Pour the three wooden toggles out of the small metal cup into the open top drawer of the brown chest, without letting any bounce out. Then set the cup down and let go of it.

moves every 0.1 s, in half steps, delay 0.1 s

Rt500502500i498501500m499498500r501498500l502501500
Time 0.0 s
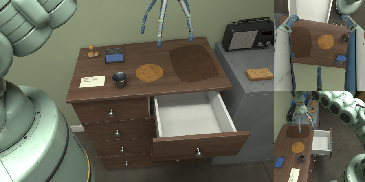C546 R525600420500600500427500568182t500400692i595469692m559581692r441581692l405469692e495513380

Rt500501499i493502501m496495500r504495500l507502501
Rt500522506i486505503m496495500r504495500l514505503
Rt500527508i486505503m495494501r505494501l514505503
Rt500528507i487504502m494492501r506492501l513504502
Rt500532503i490503501m495493501r505493501l510503501
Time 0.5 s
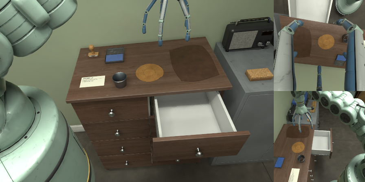C546 R525600421500600500427500568163t500421697i581474694m554574692r446574692l419474694e495513380

Rt500537498i491503500m495493500r505493500l509503500
Rt500537495i492503499m495494499r505494499l508503499
Rt500536491i493502499m496494499r504494499l507502499
Rt500534487i493502498m496494499r504494499l507502498
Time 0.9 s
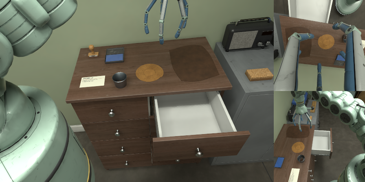C546 R525600421500600500427500568114t500468697i568478695m546564692r454564692l432478695e495513380

Rt500532484i493502498l507502498
Rt500530481i493502498l507502498
Rt500528478i495502499l505502499
Rt500525476
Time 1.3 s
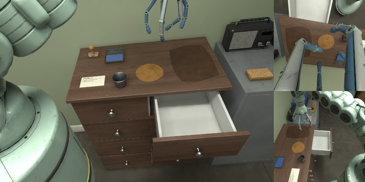C546 R525600421500600500427500568093t500514677i558481692m542558691r458558691l442481692e495513380

R500504500t500521474
R500514500t500517479e500514500
R500528500t500511486e500528500
R500540500e500540500
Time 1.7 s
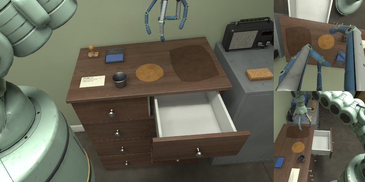C546 R525601421500600500427500568114t500545644i556482692m542558691r458558691l444482692e495514380

R500550500t500502499e500544500
R500550500t500499490e500544500
R500540500t500496501e500538500
R500536500t500495502e500536500
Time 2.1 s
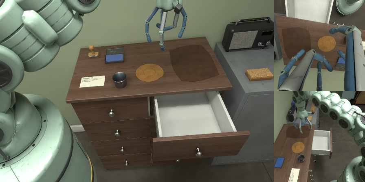C546 R525611421500600500427500568118t500551635i556482692m542558691r458558691l444482692e495523380

R500536500t500496501e500536500
R500536500t500498499e500536500
R500534500t500500497e498536500
R500540500t500500497e498540500
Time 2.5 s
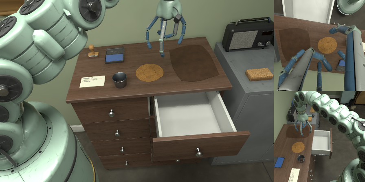C546 R525619421500600500427500568114t500546635i556482692m542558691r458558691l444482692e495531380

R500544500t500500497e500544500
R500542500t500500497e500542500
R500540500t500500497e500540500
R500538500t500500497e500538500
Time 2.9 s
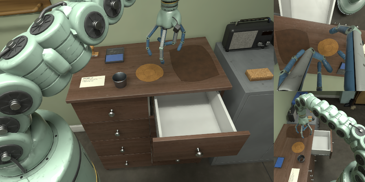C546 R525628421500600500427500568114t500546631i556482692m542558691r458558691l444482692e495540380

R500534500t500500497e500538500
R500524500t500500497e500532498
Rt500500497e500518500
Rt500500497
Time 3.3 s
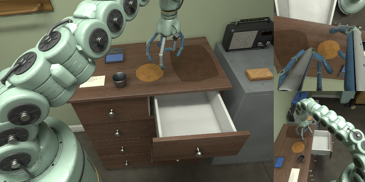C546 R525635421500600500427500568114t500546627i556482692m542558691r458558691l444482692e495547380

Rt500500497
Rt500500497
Rt500500497
R498502500t500498500
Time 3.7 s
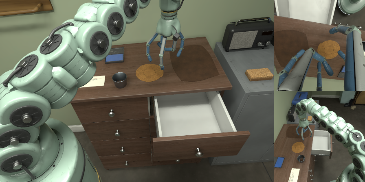C546 R525635421500600500427500568114t500546623i556482692m542558691r458558691l444482692e495548380

R490502499502498502500t500498500
R478502496505498507500t500499499
R458502494511498515500t500500498
R441506490514496522500t500500498
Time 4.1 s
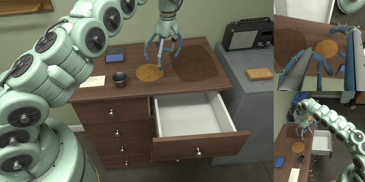C546 R522635420497600503426496567113t500544622i556482692m542558691r458558691l444482692e494546379

R431506489518492524500t500500498
R429508489519492528500
R433508489519492530500t500500498
R437512492519492530500
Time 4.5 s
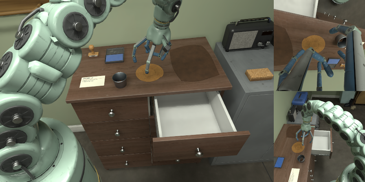C546 R506637419478596516426473562113t500544619i556482692m542558691r458558691l444482692e492538373

R442512492519492530500t500499498
R449514491519492530500
R459516492519492528500t500500498
R461518492519492528500t500500498
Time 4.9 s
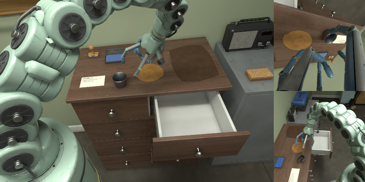C546 R493639418458586527431450552113t500543617i556482692m542558691r458558691l444482692e496540367

R467518493519492528500t500500498
R472520495521492530500t500500498
R478522496521492530500
R486522497519492528500t500499498
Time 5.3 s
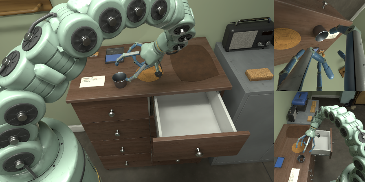C546 R485642417439571536441429539113t500544614i556482692m542558691r458558691l444482692e505549362

R490524497517492526500
R494520499518494524500t500499498
R496516498512496517500t500500498
R500510498507498511500t500500498
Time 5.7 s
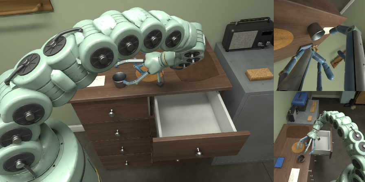C546 R482645417426554540453416526112t500542612i556482692m542558691r458558691l444482692e514565359

Rt500500498
R500502500502500502500
hold
hold
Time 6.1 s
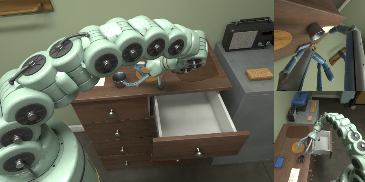C546 R482646417424550541456413524112t500542610i556482692m542558691r458558691l444482692e516570359

R494506503
R485514507
R473528513
R464538516
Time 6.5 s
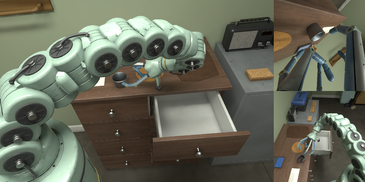C546 R480648418424550541456413524112t500543610i556482692m542558691r458558691l444482692e515571359

R460544518
R462542518t500500501
R466536517
R475530513t500501501
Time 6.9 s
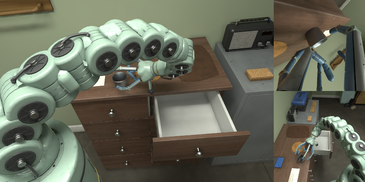C546 R472657422423550541456413524112t500543610i556482692m542558691r458558691l444482692e512576364

R481524510
R485518509
R491510505t500501501
hold
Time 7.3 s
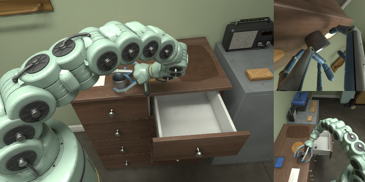C546 R468661424424550541456413524113t500544611i556482692m542558691r458558691l444482692e510580367

hold
Rt500501501i488504500l512504500
Ri490503501l510503501
Rt500501501i495502502l505502502
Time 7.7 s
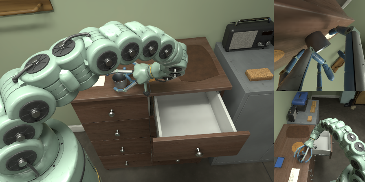C546 R468662424424550541456413524113t500545612i549484692m542558691r458558691l451484692e510580367

Rt500501501i495502502l505502502
Rt500501501i495502502l505502502
Rt500500501i493502501l507502501
Rt500500502i492502501l508502501
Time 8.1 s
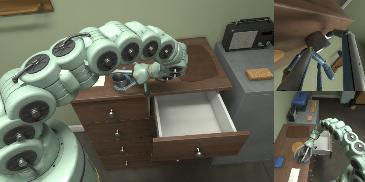C546 R468662424424550541456413524114t500546614i542486695m542558691r458558691l458486695e510580367

Rt500499499i492503500l508503500
Rt500498500i491503500l509503500
Ri491503500l509503500
Rt500498500i491503499l509503499
Ri491503499l509503499
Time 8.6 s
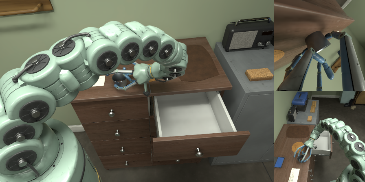C546 R468662424424550541456413524113t500544615i537488696m542558691r458558691l463488696e510580367

R498498500t500499499
R498488500t500499498
R500472500500500498500
R504456496495500487500
R513444491490500479500
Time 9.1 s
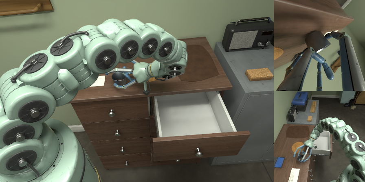C546 R468659424424551541455414524112t500542612i537488696m542558691r458558691l463488696e509577367

R530446483487498471500
R547460471483496468500
R564472460483498468500
R577482456485498466500
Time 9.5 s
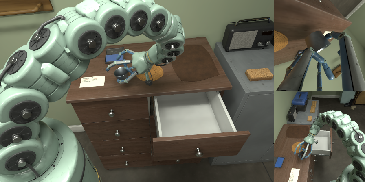C546 R474650420436568536440426531112t500542612i537488696m542558691r458558691l463488696e503556366

R585490450485498468500
R588494449485498468500
R588496447485498470500
R586498444487498473500
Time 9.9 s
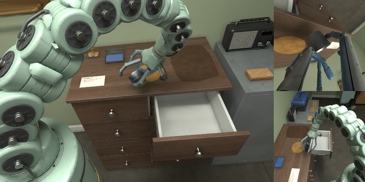C546 R493648409453584527424446537112t500542612i537488696m542558691r458558691l463488696e502546362

R588500445487498475500
R588498445487498473500
R588498447487498473500
R588498449487500471500
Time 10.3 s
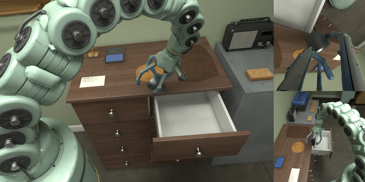C546 R513648396470594518415465540112t500542612i537488696m542558691r458558691l463488696e503542358

R590500449487500471500
R586504448487498469500
R577516452487498471500
R565526458487500473500
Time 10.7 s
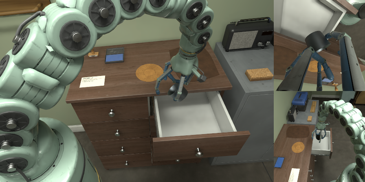C546 R533649385490599510410487542112t500542612i537488696m542558691r458558691l463488696e504540355

R547528473490500477500
R526522483494498483500
R511512493
hold
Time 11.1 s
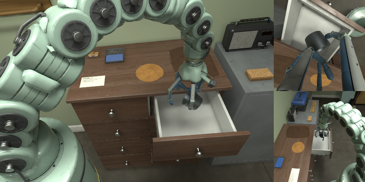C546 R544654378505600503409504541112t500542612i537488696m542558691r458558691l463488696e503543356

R500500502498500498500
hold
hold
R507508495498500496500
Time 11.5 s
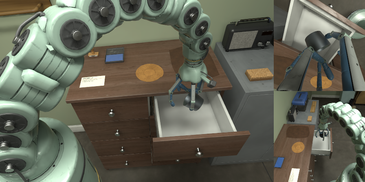C546 R544654377507600501409506541112t500542612i537488696m542558691r458558691l463488696e503543357

R513522491497500492500
R521544488492500483500
R524566484488500477500
R515584487487500471500
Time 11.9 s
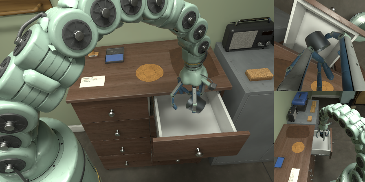C546 R548659376513599499410513541112t500542612i537488696m542558691r458558691l463488696e502547358

R505596492485500466500e449592543
R496596498484498464500e439604542
R492594499484498464500e440606534
R488578503485498466500e449598523
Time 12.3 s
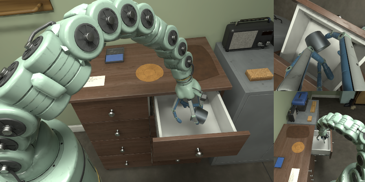C546 R552677373534593488415536538112t500542612i537488696m542558691r458558691l463488696e494564366

R491556505487498469500e460584514
R494536503489498469500e460566516
R495518508489498469500e461552524
R495508506489498471500e467546527
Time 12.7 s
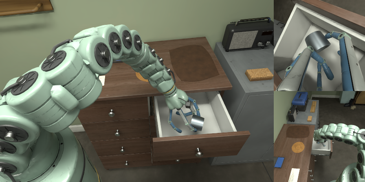C546 R551689373555581479425559532112t500542612i537488696m542558691r458558691l463488696e486581370

R496504502487498471500e470548523
R496504504487498471500e474552519
R496506504487500473500e480554520
R498504504487500473500
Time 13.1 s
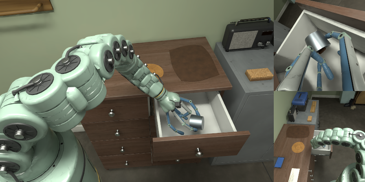C546 R551690373570566473439575525111t500542612i537488696m542558691r458558691l463488696e479592375

R496504502488500475500e488556521
R498502500492500479500
R498500502493498485500e490530515
hold
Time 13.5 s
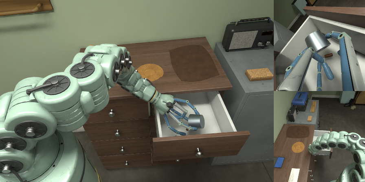C546 R551689374581550469453586518111t500542612i537488696m542558691r458558691l463488696e477602379

R498502500498500498500
hold
hold
hold
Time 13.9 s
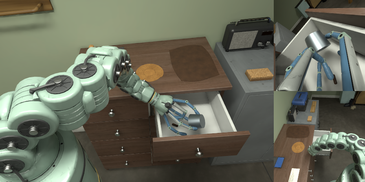C546 R551689373582547468456588517112t500542612i537488696m542558691r458558691l463488696e476604380

hold
hold
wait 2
R500500498502500504500
R500500498505500509500e499474508
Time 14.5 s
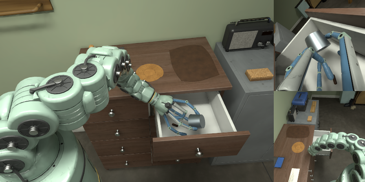C546 R551689373582547468456588517112t500542612i537488696m542558691r458558691l463488696e476604380

R502498498508500517500e502452518
R504494500510502525500
R504492498513502531500
R506492499515502534500
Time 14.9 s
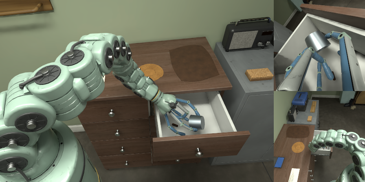C546 R552690373575560471444580522111t500542612i537488696m542558691r458558691l463488696e477596382

R504492496515502534500
R504492498515502534500
R506480499516502536500
R504468496514502536500
